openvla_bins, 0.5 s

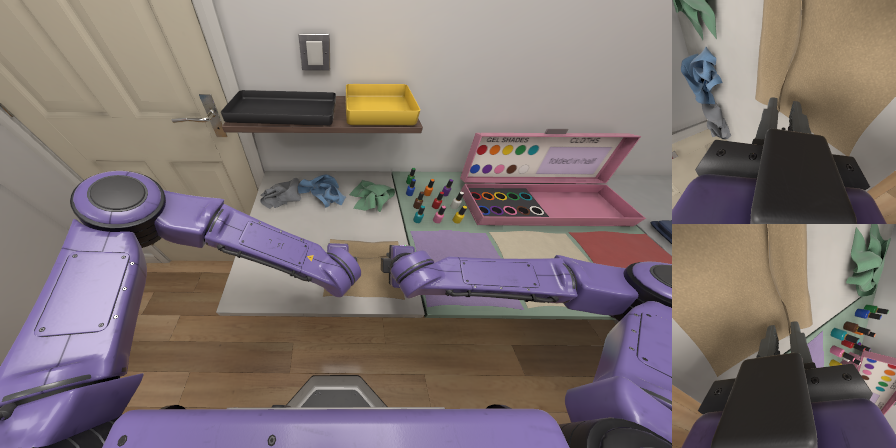R 158 103 628, 3 4 100, 3 -100 4, 20. L 7 98 634, 3 4 100, -3 100 -4, 20. Base. Head 0 50. Camera 589, 0 -64 -77

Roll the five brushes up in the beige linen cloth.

125 155 106 59 125 129 79 124 155 105 59 125 129 78 128 128 128 128 128
